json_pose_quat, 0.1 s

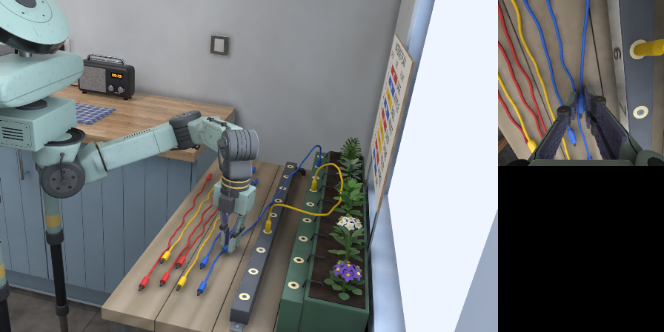R 713 -115 22, -1 0 -100, 96 -28 -1, 12. Base. Camera 849 -1046 628, -11 91 -40, 98 16 10
{"arm": {"position": [0.713, -0.115, 0.022], "rotation": [0.002, -0.800, -0.600, 0.003], "gripper": 0.012}, "base": [0.000, 0.000, 0.000]}

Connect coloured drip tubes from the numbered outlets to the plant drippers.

{"arm": {"position": [0.714, -0.115, 0.020], "rotation": [0.001, -0.799, -0.601, 0.002], "gripper": 0.000}}
